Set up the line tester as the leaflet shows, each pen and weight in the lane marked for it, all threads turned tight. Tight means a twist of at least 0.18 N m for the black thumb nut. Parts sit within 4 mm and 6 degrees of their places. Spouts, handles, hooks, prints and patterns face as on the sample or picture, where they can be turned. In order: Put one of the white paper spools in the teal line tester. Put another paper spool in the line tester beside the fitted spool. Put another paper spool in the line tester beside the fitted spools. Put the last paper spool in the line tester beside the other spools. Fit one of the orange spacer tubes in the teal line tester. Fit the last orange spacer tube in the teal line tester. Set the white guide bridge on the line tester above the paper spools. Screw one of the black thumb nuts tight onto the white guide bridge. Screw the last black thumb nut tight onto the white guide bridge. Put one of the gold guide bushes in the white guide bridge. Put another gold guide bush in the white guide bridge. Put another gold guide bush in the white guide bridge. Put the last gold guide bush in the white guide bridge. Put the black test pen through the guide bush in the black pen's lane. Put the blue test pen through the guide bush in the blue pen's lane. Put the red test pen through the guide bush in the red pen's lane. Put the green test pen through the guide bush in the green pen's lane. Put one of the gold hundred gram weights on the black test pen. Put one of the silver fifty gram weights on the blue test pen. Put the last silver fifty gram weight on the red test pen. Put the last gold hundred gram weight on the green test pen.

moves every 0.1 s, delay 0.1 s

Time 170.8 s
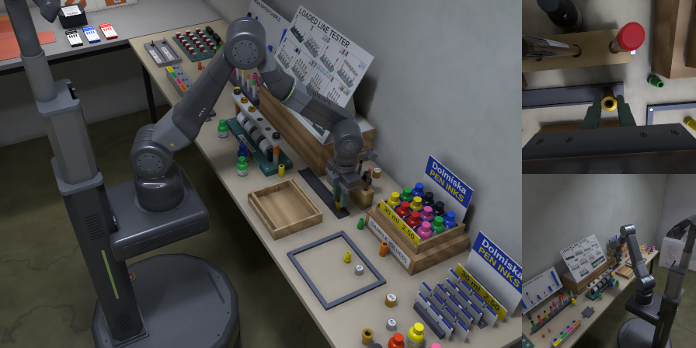C540 R555761525500600500545500411025e487641541

R494462506
R489453513
R482451521
R476455529
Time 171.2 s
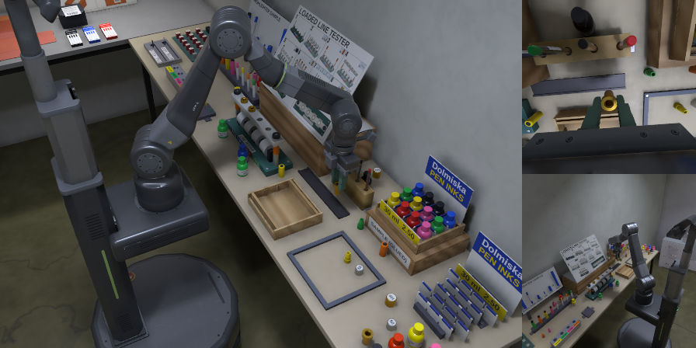C540 R552744528501600500545500411025e478634542

R471462535
R468470539
R466476542
R464482544
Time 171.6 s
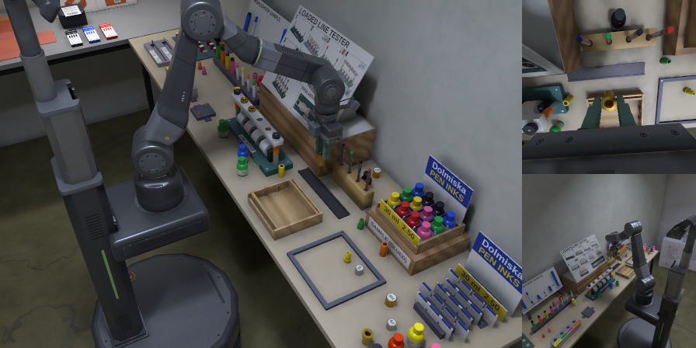C540 R540729544501600500545499411025e461625547

R463486545
R463489545
R463492545
R463494546
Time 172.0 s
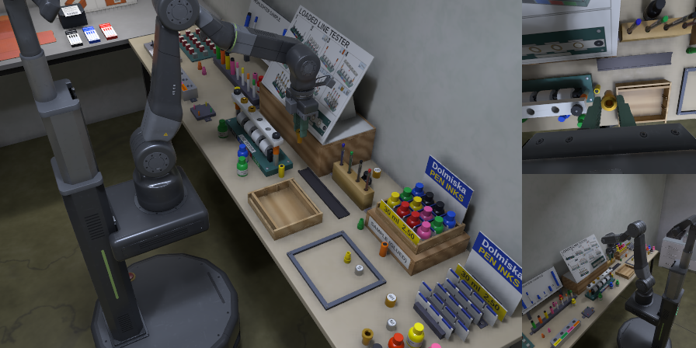C540 R524724563501600499545499411025e446620550

R463494546
R463495546
R463497546
R465502544
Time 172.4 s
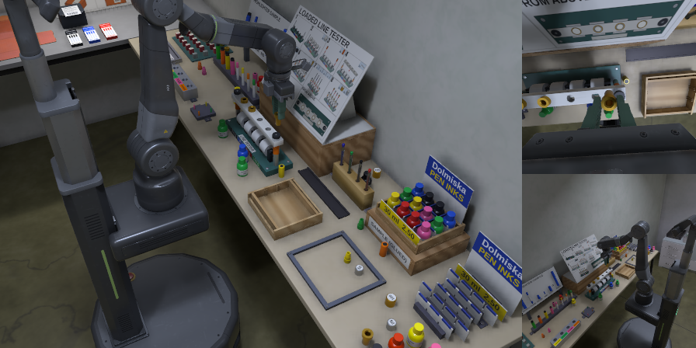C540 R508721583501600499545499411025e435618551

R468508541
R475512532
R485515519
R494513507
